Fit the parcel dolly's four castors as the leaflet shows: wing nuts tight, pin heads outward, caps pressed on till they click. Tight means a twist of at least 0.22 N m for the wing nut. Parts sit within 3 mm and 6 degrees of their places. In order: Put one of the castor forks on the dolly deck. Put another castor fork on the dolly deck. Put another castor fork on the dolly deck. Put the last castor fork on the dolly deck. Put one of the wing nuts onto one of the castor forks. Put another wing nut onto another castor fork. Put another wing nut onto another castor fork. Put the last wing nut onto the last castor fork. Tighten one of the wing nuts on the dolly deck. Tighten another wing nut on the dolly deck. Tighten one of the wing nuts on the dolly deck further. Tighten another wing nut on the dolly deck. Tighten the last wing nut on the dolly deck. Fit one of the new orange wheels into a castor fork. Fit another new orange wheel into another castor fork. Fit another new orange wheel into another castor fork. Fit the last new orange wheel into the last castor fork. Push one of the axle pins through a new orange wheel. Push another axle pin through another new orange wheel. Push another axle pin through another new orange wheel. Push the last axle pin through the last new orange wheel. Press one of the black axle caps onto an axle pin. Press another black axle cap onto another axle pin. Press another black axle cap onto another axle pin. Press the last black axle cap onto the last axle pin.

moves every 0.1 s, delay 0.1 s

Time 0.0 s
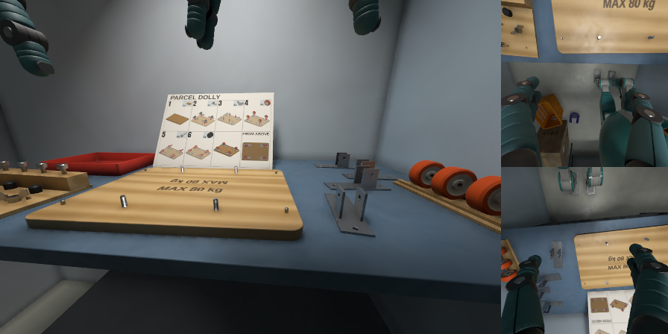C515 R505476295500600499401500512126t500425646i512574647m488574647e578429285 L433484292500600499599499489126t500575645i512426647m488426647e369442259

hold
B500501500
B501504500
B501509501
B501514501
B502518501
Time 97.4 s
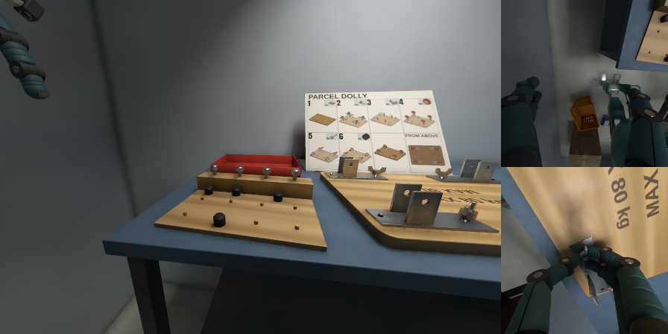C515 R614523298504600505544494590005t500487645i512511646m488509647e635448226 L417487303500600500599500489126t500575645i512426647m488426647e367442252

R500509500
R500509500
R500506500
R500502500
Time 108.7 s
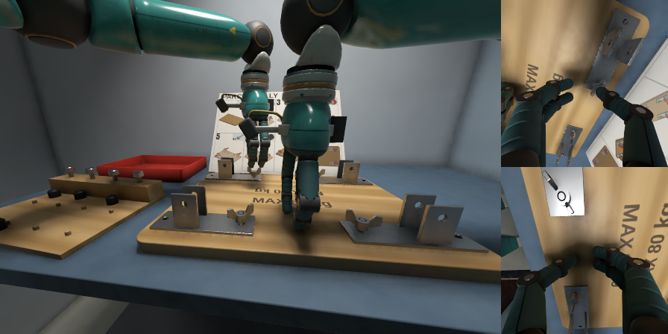C515 R516529303499600501509499600023t500479643i512520645m488520645e589466290 L499518346500600500479500598033t500526645i512476646m488476646e435463310

Rt500496502m500503501 L500516495
Ri500504501 L498512502
L493506508
L492502513
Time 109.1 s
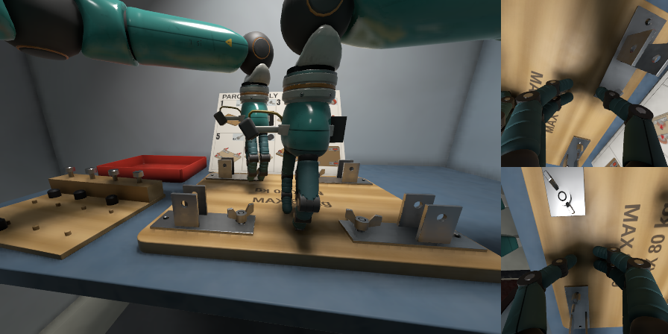C515 R516529303499600501509499600023t500480643i512520645m488521645e589466290 L499524342500600500478500598033t500526645i512476646m488476646e433466310

L496501515
L502500515
L507500515
L511501512t500503501
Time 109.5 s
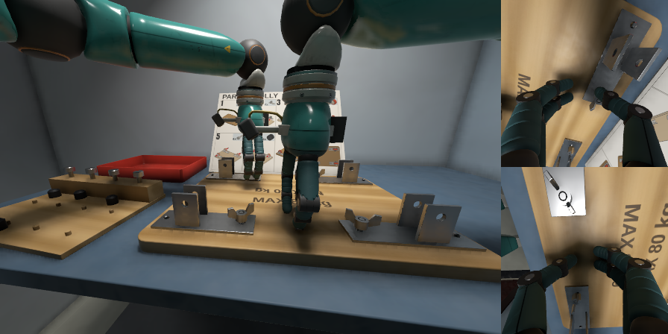C515 R516530304499600501509499600023t500480643i512521645m488521645e589466290 L497525348500600499478501598030t500523645i512476646m488476646e434466311

L516501506
Rm500502502 L518501500t500503501
L518501494
L514502488
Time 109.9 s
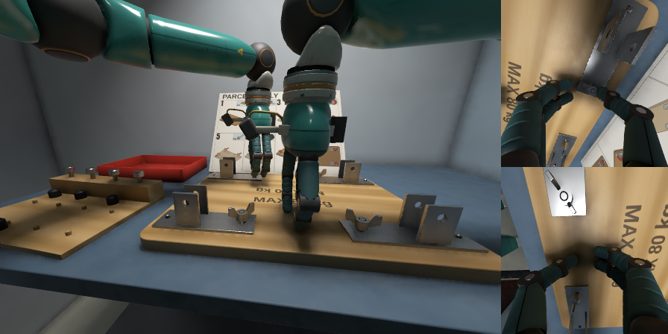C515 R516530304499600501510499600023t500480643i512521645m488521645e590466290 L502525351500600500478500598035t500528646i512476646m488476646e441466311

L509501484t500496499
L502501483t500493499
L495502484t500491498
L489502487t500491498
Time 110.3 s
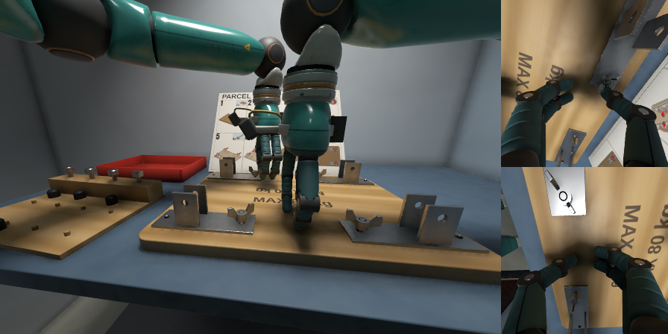C515 R516529304499600501509499600024t500480643i512521645m488521645e589466290 L506525346500600500479500598039t500532646i512476646m488476646e441466311

L485501492t500492498
L484500499500500500500t500495499
L484501505
L488501510
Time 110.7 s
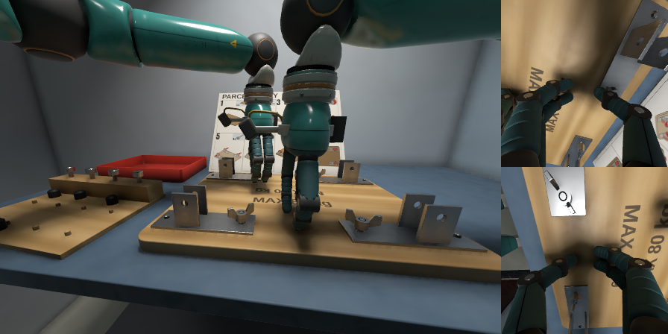C515 R516529304499600501509499600024t500480643i512521645m488521645e589466290 L500525342500600500479500598029t500521644i512476646m488476646e434466310

L492501514t500503501
L497501516t500504501
L503502515t500506502
L509502513t500507502
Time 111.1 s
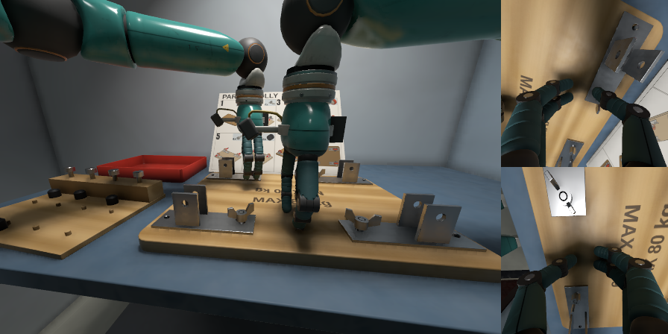C515 R516529304499600501509499600024t500480643i512522645m488521645e589466290 L497525347500600500479500598027t500520644i512476646m488476646e433466310

L513501510t500508502
L517501505t500508502
L519502498
L517502492t500504501
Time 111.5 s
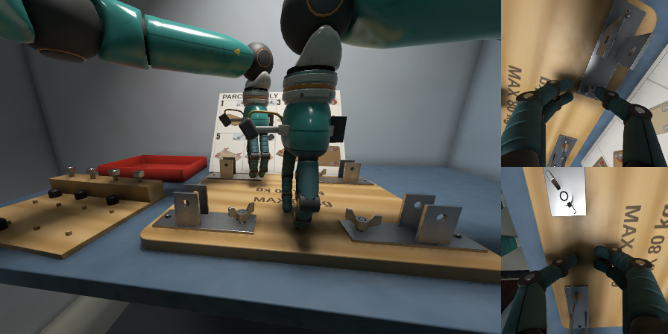C515 R516530304500600502509498600024t500480643i512522645m488521645e589466290 L501525351500600500478500598033t500526646i512476646m488476646e439467311

L513502487
L507501484t500496499
L501501483t500492499
L494501484t500489498
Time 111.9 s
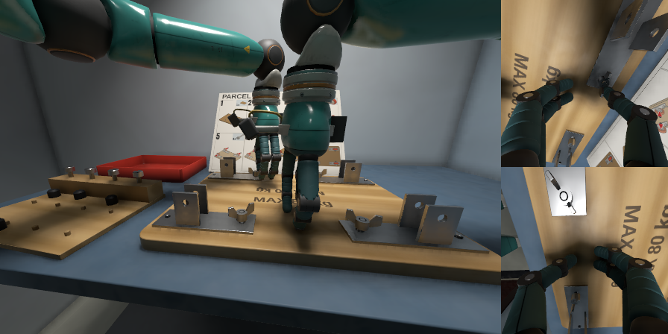C515 R516529304499600501510499600024t500480643i512522645m488521645e589466290 L505525347500600501479499598043t500536647i512476646m488476646e441467311

L487502487t500489498
L483502494t500489498
L484501500
L485501506
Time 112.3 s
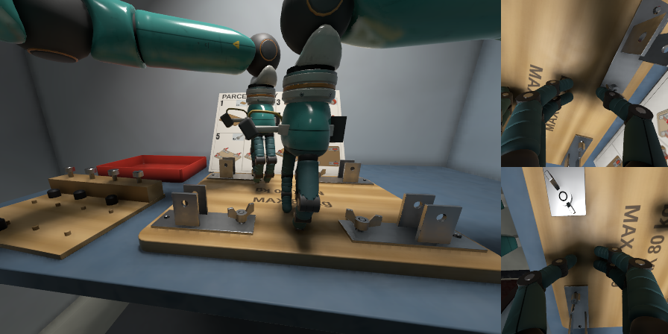C515 R516529304499600501509499600024t500480643i512522645m488521645e589466290 L502525342500600501479499598031t500524645i512476646m488476646e435467311

L488501511
L493501511t500502500
L497501507t500504501
Lt500505501
